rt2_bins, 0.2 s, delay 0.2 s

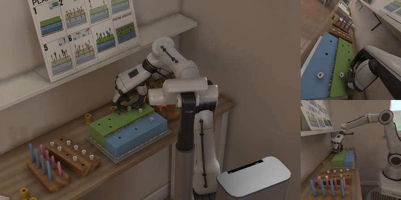R 593 46 80, 11 5 -99, 12 99 6, 9, tips 25 45 155, 25 88 157, 9 63 101, -14 58 91, -31 57 81. Base. Camera -924 670 1292, 74 -35 -58, -43 -90 0

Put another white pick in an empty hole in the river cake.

0 123 143 136 128 128 128 240 128 128 128 128 128 128 128 128 128 128 127 128 128 128 128 128 128 128
